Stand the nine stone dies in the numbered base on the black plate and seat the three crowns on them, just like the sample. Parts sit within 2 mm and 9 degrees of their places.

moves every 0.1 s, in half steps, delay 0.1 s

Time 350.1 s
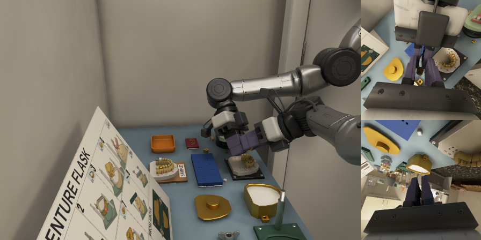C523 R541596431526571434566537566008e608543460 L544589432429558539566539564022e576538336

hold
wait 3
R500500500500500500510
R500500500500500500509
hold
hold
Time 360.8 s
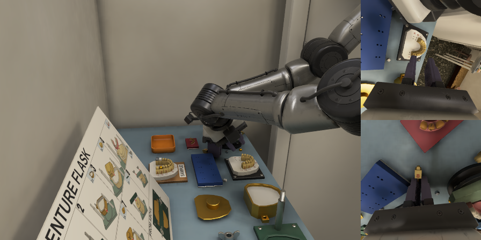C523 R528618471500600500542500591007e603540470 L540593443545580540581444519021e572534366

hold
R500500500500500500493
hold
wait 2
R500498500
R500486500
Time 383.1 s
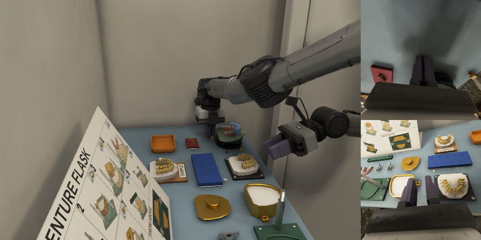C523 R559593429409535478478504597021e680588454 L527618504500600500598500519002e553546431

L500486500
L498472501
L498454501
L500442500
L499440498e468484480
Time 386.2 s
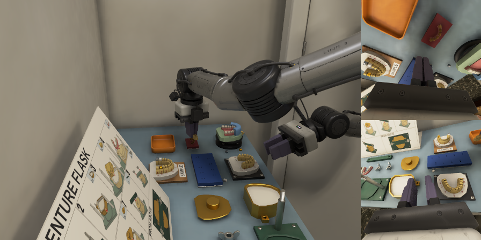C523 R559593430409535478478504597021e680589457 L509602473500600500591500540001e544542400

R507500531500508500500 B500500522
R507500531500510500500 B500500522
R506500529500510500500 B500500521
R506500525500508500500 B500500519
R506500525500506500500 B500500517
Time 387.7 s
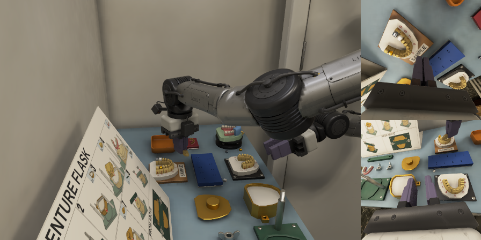C523 R559593429409536477477504597021e679589460 L501602448500600500584500554001e546542382

hold
R524490523496502498500 L514498496501496497500
R547478549491502496500 L532498494501488494500
R564472569475506490500 L552498493501468487500
R565470577460512480500 L563496491503448479500
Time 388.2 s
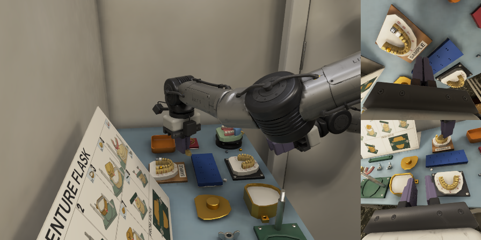C523 R563590434410536477478508597021e683589464 L503602448502600500582498558001e546544380

R549470575444520474500 L559494489502436473500
R531474565434524470500 L554496488499432468500
R514480553432526467500 L551494492495432465500
R500486542434528466500 L550494493492432465500
R484492531435530463500 L550494493487434464500
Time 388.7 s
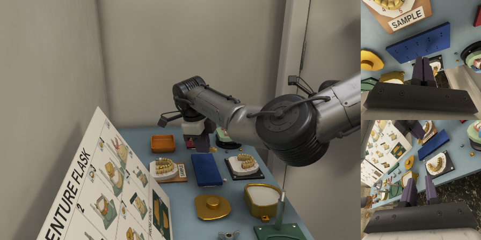C523 R575583453415545472503557582021e692588469 L519600446524597508536484592001e550552372

R471498521435532463500 L551494492484434463500e518524487
R447506509437534464500 L554492492481436462500
R429514495443532465500 L559492489478440462500
R415520477457524473500 L561494488481456469500
R414524469474516481500e415490473 L555494489487472480500
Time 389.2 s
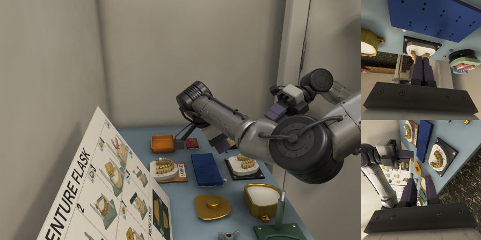C523 R564584457423554466545583532021e674588454 L533599444549586516474497596001e556560368

R428526472489508490500e442494505 L535496495494486490500
R449524478e465496512
R475514490 L501500502
R492506495
hold
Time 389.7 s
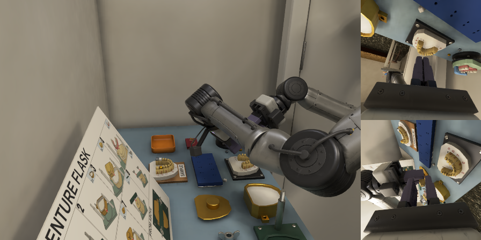C523 R548589450426557465554582518021e659587451 L541598443554582518461506592001e560563365

hold
hold
hold
hold
L498500501
hold
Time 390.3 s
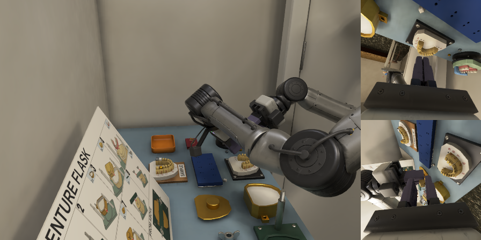C523 R548590450425557465554582518021e659587451 L541598442554582518461506592001e560563365

hold
hold
R492506495498502501500e497502507
R483512492498502504500e497502514
R480514491e493500519
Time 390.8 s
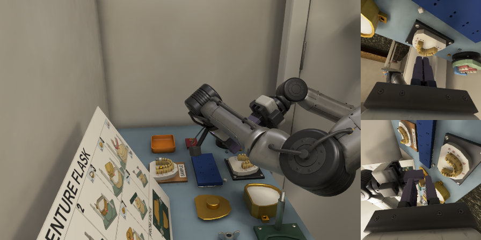C523 R547590450425556465554582518021e659587452 L541598443554582518461506592001e560563366

R483512492e492500517
R487510494
R490506495
R493504497
R496502498500500500488
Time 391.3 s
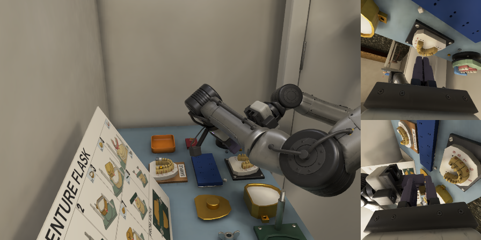C523 R543593448424555465553583517021e657587455 L541598443554582518461506592001e560563366

R500502500
hold
hold
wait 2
L500500500500500500510
R500500500500500500490 L500500500500500500509
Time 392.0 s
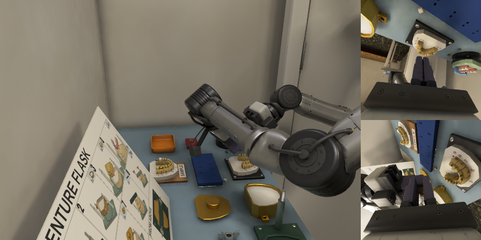C523 R543594448424555465553583517013e657587455 L541598443554582518461506592001e560563366

hold
hold
R500500500502498499500 L497500495499500503510
R504496500517488494500 L479494478499498513500
R507494500538478488500 L461490456498496527500
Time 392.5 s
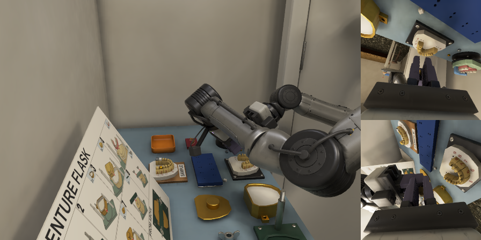C523 R543594448425557465553582519013e657587455 L540598442553583518461505592010e560563365

R498498497550468483500 L459490438498496542500
R489506490555460478500 L470496425495496553500
R485512488554454473500 L479496417494494558500
R486512490551450473500 L482496415495494560500
R486512490546448471500 L482494407495494557500
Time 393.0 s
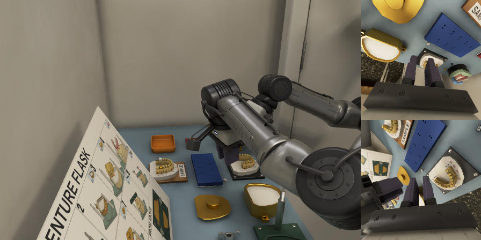C523 R541595446448582476549551570013e644584466 L532596423511598515458491590021e559562345

R486514490542446469500 L484492402494496551500
R485516488538444467500 L488492413494498536500e517472407
R487520487535442466500 L492494434498498520500
R491526489530440465500 L494498464501498509500
R496532490523442465500 L497500488499500503500
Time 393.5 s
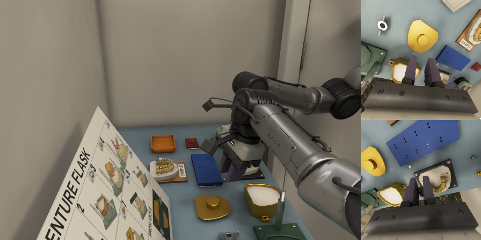C523 R538599443480598490517513598013e623572474 L529594403478597512460480589021e564556320

R507544496515462474500
R514550500507484489500
R514536500
R507512500500498500500
hold
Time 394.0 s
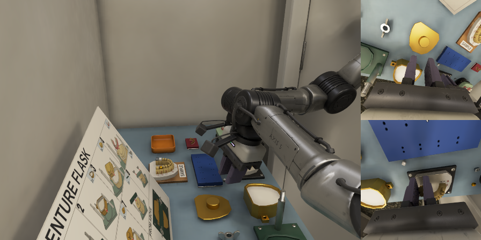C523 R540609442500600500489500599013e615566472 L529594401477597511460480590021e565556318

hold
R500500500
hold
L503500501
R500500500
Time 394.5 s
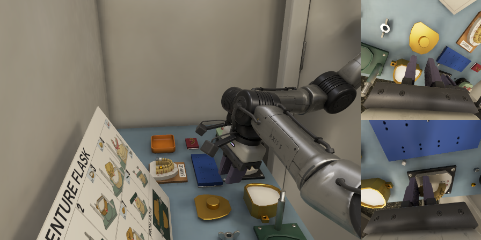C523 R540609442500600500488500599013e616566472 L529594401477597511460480590021e565556319

hold
L502502499
hold
L500500500
R500502500
R497504499
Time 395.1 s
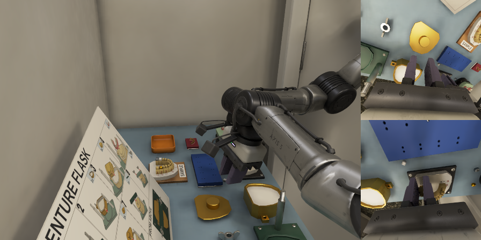C523 R540609442500600500488500599013e616567472 L529594401477597511460480590021e565556318

R497506499
R497506499
R500506500
R500506500
hold
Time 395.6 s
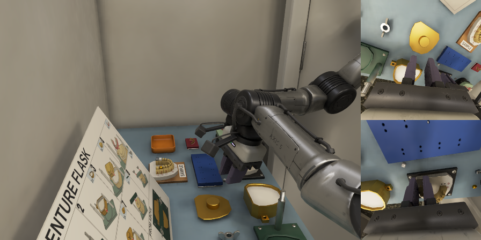C523 R539611442500600500488500599013e615566472 L529594401477597512460480590021e565556319

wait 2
R500502500
R500500500
R503498501498500501500
R506498501
R506500501
R503502501
R500504500
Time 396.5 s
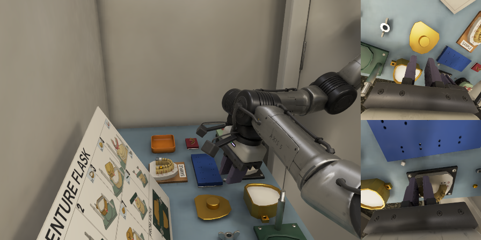C523 R540610442500600499488501599013e616567472 L529594401477597512460480590021e565556319

R500506500
R500508500
R500510500
R500510500
R500510500
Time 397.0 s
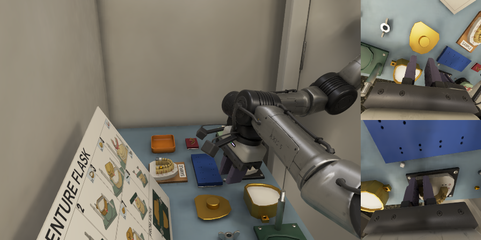C523 R540612442500600499488501599013e616567472 L529594401477597511460480590021e565556319

hold
R500504500
hold
hold
R500500500
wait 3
R500500500500500500510
R500500500500500500505
hold
hold
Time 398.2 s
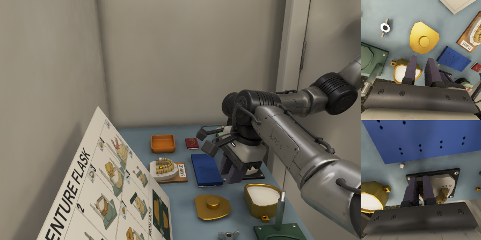C523 R540613442500600499488501599013e617567472 L529594401477597512460480590021e565556319

hold
hold
R500494500
R500482500
R504466502499506503500
R515450505499522513500
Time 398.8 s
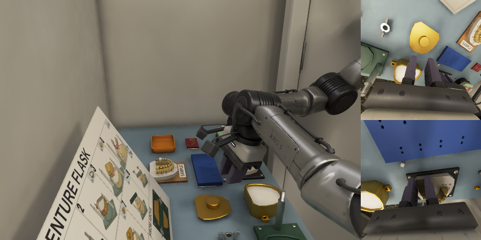C523 R540611442500600499488501599018e616567472 L529594401477597512460480590021e565556319

R530450510497542521500
R546466514492556529500
R556482517486564535500
R565492521481566538500
R568494521481560533500
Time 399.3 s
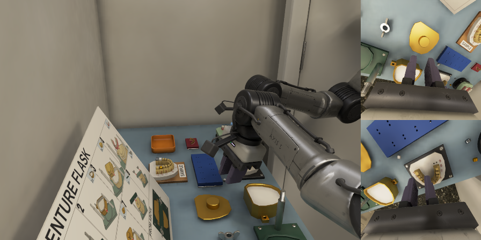C523 R549601445478598497526509596018e632578475 L529594401477597512460480590021e565556318

R564496519484544524500
R549496514491526515500
R527498509495512508500
R507500503
hold
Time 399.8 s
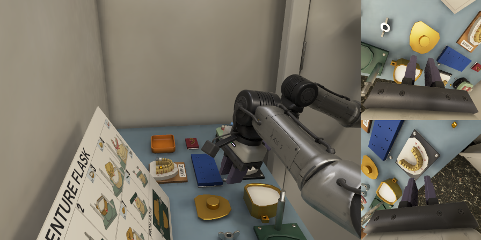C523 R563600449458591497553527580018e655586474 L529594401477597512460480590021e565556318

hold
hold
hold
B500500491
B500500475
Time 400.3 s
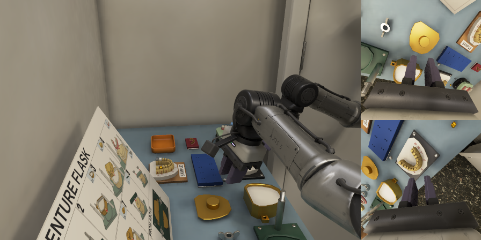C523 R563600450458591497553528580018e655586474 L529594401477597511460480590021e565556318

B500500457
B500500447
B500500447
B500500458
B500500476
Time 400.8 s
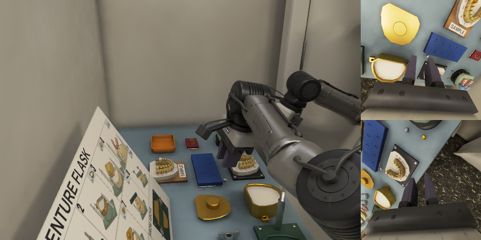C523 R570600464458591503565527571018e665586474 L530594421479597515474480594021e553556333

hold
hold
hold
L500500500
hold
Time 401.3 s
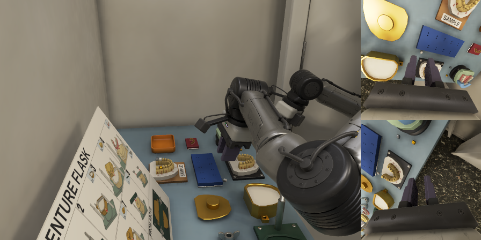C523 R572600467458591505567528568018e668586473 L530594426479597516478480595021e550556338

hold
R503500501503500501503 L501500506500502500488
R512500509518500503500 L508496535497510502500
R524500516536500506500 L517492569493524504500
R532498520546502506500 L525492597488546507500
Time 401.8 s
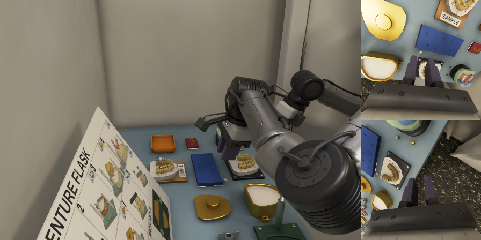C523 R573600467458590507567526569018e669586474 L530594427479597516479480596021e550557341

R531498519544502506500 L528494605483568511500
R517498508525500503500 L524496598479580511500
L519498587479582511500
L518498581479584511500e477470585
R500500500 L519500575479584511500e480466581
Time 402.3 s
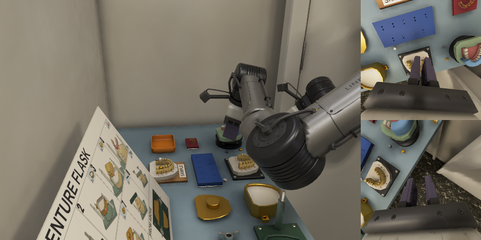C523 R579599471454582534567507574021e675587477 L536593452480597513533495594008e544556367

L518502571479584511500
L518504567479584508500
L517504565478584507500
L516504563478584507500
L516506560478584507500
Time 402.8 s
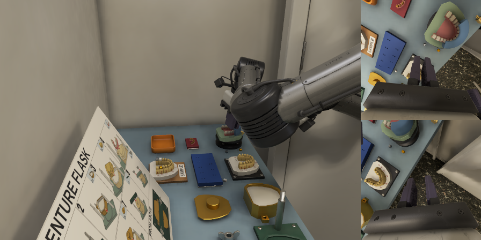C523 R579599471454582534567507574021e675587477 L541593473479597509592516535008e541547388

L515506559478584507500
L515508559478584507500
L514508557480586505500
L513510555479586504500
L515512554479584504500e523470568
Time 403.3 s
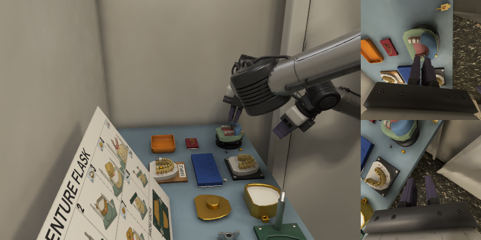C523 R579599471454582534567507574021e675587477 L545596489479598505588521456008e543540406

L515516554479584504500
L514518553478584502500
L514526553478586502500
L514534548479582501500
L510544534487558501500
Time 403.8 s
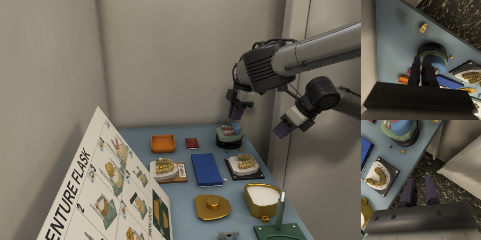C523 R579599471454582534567507574021e675587477 L549600503479598501530507405008e553534424

L504548518493532500500
L500534504
L500512500500504500500
hold
hold
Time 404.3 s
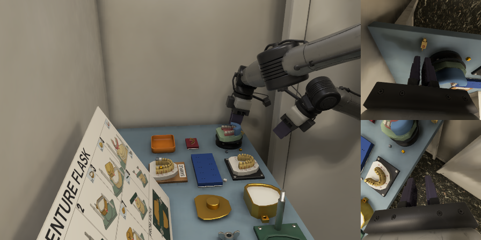C523 R579599471454582534567507574021e675587477 L550609508480598500501500400008e562536431

hold
hold
L500512500
L497522499498500501500
L500526500
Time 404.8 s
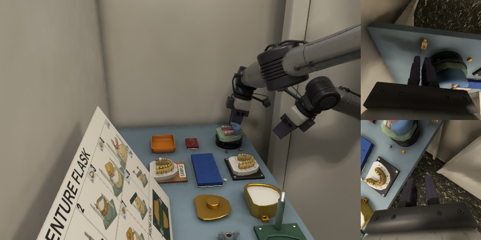C523 R579599471454582534567507574021e675587477 L550611508479598500501500400008e562537432

L500524500
L500518500
L500512500
L500508500
L500506500
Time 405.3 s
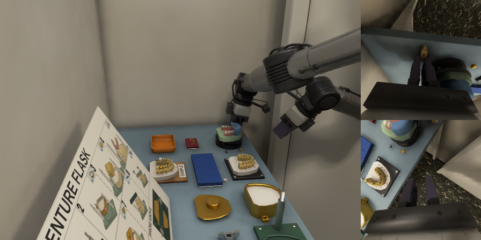C523 R579599471454582534567507574021e675587477 L550616508479598499501499400008e566539433

L500504500
hold
hold
L500500500500500500492
hold
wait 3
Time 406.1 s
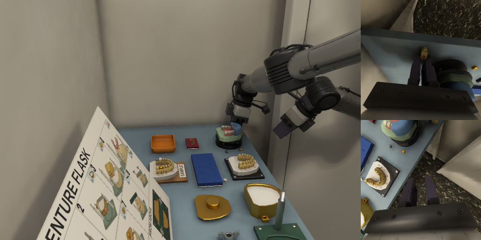C523 R579599471454582534567507574021e675587477 L550616508479598499501500400008e567539434

hold
L500496500
L500484500
L500468500
L499446498
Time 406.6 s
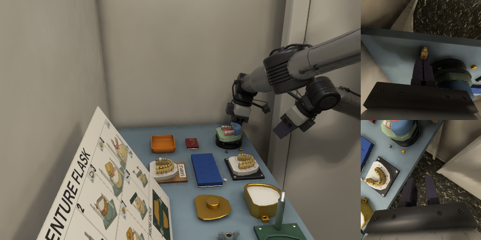C523 R579599471454582534567507574021e675587477 L550615508479598499500499400001e566539433

L497428492e447462479
L492416472
L486416447
L480436418500498500500
L475464400
